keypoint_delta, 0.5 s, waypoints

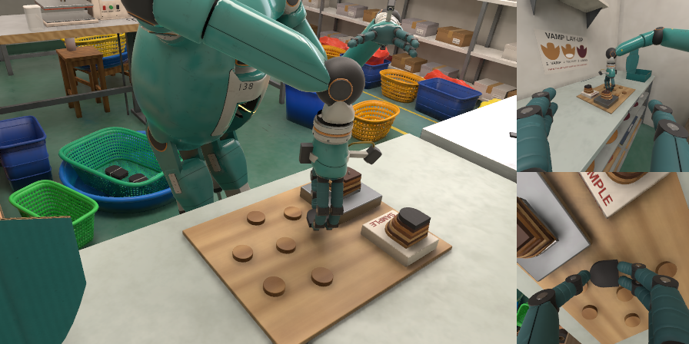R 129 430 577, 1 100 0, 8 0 -100, 38, tips 0 -26 145, 12 28 146, -12 30 146. L 316 249 1018, -29 7 -95, -95 4 29, 126, tips 0 75 145, 12 -74 147, -12 -74 147. Base. Camera 482, 3 52 85, 100 -5 0

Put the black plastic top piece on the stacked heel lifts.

R540439571490501481519500519t500506498i500493499m500497500 L500500500
